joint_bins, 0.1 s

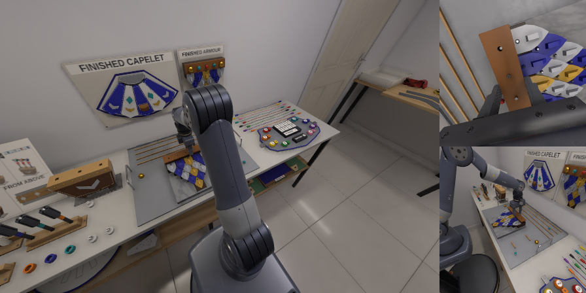R joints 0 41 76 0 62 -90, 565 1 92, 0 0 -100, -100 1 0, 45. Torso joints 468. Base. Camera 12 115 675, 61 -33 -72, -48 -88 0

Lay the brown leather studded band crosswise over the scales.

128 129 129 128 126 128 81 128 128 128 128
